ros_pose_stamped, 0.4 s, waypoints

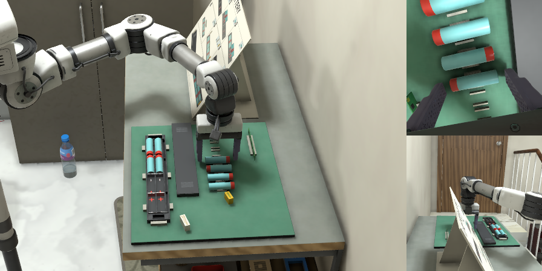R 666 -303 35, 0 0 -100, -93 36 0, 82. Camera 55 -1405 1115, 36 69 -63, 90 -44 2
pose: {position: {x: 0.6663, y: -0.3028, z: 0.0349}, orientation: {x: -0.566, y: 0.824, z: 0.001, w: 0.002}}
gripper: {position: 0.0820}

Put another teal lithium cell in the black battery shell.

pose: {position: {x: 0.6661, y: -0.3026, z: 0.0348}, orientation: {x: -0.565, y: 0.825, z: 0.001, w: 0.002}}
gripper: {position: 0.0570}
